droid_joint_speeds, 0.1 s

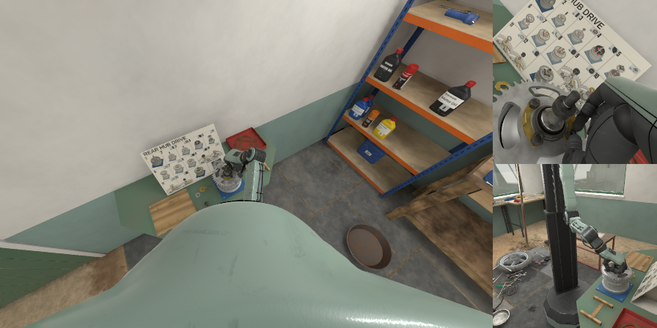R joints 9 11 88 35 -76 -59, 608 46 141, 5 6 -100, 67 74 8, 0, tips 22 43 128, 24 70 131, 8 53 85, -13 48 75. Torso joints 827. Base. Head -3 58. Camera 99 -4 992, 53 -3 -85, -5 -100 0

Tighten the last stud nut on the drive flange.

[-0.25, -0.34, 0.43, -0.73, 0.60, 1.42, 1.00, 0.000, 0.002, -0.009, 0.000, -0.008, -0.015, 0.000, 0.000, -0.009, 0.000, 0.010, -0.016, 0.000, 0.000, 0.000, 0.00, 0.00, 0.00]
